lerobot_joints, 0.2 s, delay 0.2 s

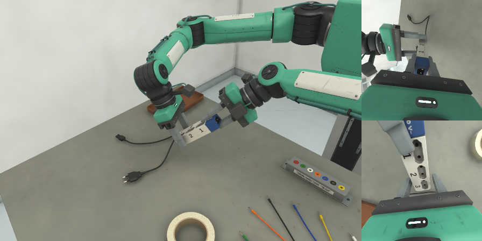R joints 80 60 -80 90 109 -89 91, 590 -349 95, -15 38 -91, 89 46 4, 57. L joints 96 -5 -100 95 -135 53 -28, 547 -289 151, 54 -58 -62, -26 58 -77, 30. Torso joints 570. Camera 986 63 599, -54 -58 -61, -70 71 -6
{"right_j1.pos": 80.4, "right_j2.pos": 60.2, "right_j3.pos": -79.6, "right_j4.pos": 89.6, "right_j5.pos": 109.1, "right_j6.pos": -88.8, "right_j7.pos": 90.9, "right_grip.pos": 51, "left_j1.pos": 96.4, "left_j2.pos": -5.0, "left_j3.pos": -100.0, "left_j4.pos": 94.6, "left_j5.pos": -135.0, "left_j6.pos": 53.0, "left_j7.pos": -28.4, "left_grip.pos": 27, "t1.pos": 569.7}

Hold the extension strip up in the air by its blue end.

{"right_j1.pos": 80.9, "right_j2.pos": 60.1, "right_j3.pos": -79.3, "right_j4.pos": 89.2, "right_j5.pos": 109.4, "right_j6.pos": -89.6, "right_j7.pos": 90.9, "right_grip.pos": 57, "left_j1.pos": 96.4, "left_j2.pos": -4.9, "left_j3.pos": -100.0, "left_j4.pos": 94.7, "left_j5.pos": -135.1, "left_j6.pos": 53.0, "left_j7.pos": -28.3, "left_grip.pos": 0, "t1.pos": 569.8}
